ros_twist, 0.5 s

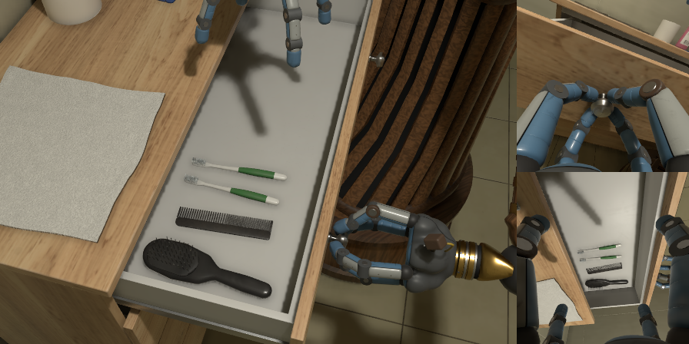R 400 73 268, 15 15 -98, 11 98 17, 195, tips 0 -110 179, 109 0 179, 0 109 179, -109 0 179. L 434 382 51, 70 -70 -14, -21 -39 90, 27, tips 0 23 174, 24 1 175, 0 -24 175, -24 1 175. Camera 755 694 837, -28 -52 -81, -87 49 -1

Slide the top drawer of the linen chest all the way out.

right_twist: {linear: {x: 0.001, y: -0.001, z: 0.000}, angular: {x: 0.00, y: 0.00, z: 0.00}}
right_gripper: {position: 0.195}
right_thumb: {thumb_x: 0.000, thumb_y: 0.000, thumb_z: 0.000}
right_index: {index_x: 0.000, index_y: 0.000, index_z: 0.000}
right_middle: {middle_x: 0.000, middle_y: 0.000, middle_z: 0.000}
right_ring: {ring_x: 0.000, ring_y: 0.000, ring_z: 0.000}
left_twist: {linear: {x: -0.044, y: 0.044, z: 0.000}, angular: {x: 0.00, y: 0.00, z: 0.00}}
left_gripper: {position: 0.012}
left_thumb: {thumb_x: 0.000, thumb_y: 0.000, thumb_z: 0.000}
left_index: {index_x: 0.000, index_y: 0.000, index_z: 0.000}
left_middle: {middle_x: 0.000, middle_y: 0.000, middle_z: 0.000}
left_ring: {ring_x: 0.000, ring_y: 0.000, ring_z: 0.000}
